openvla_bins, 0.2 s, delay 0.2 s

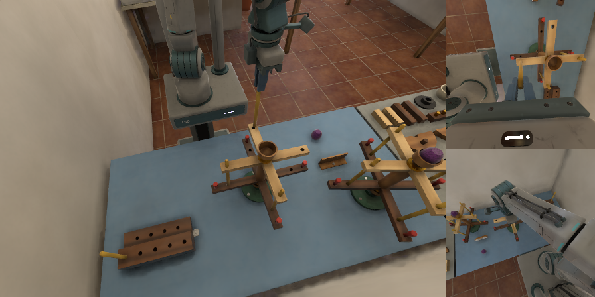R 100 -175 542, 5 54 84, 24 81 -54, 11. Base. Camera 799, -5 -53 -84

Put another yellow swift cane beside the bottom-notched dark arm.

129 136 142 128 128 128 23 128 128 128
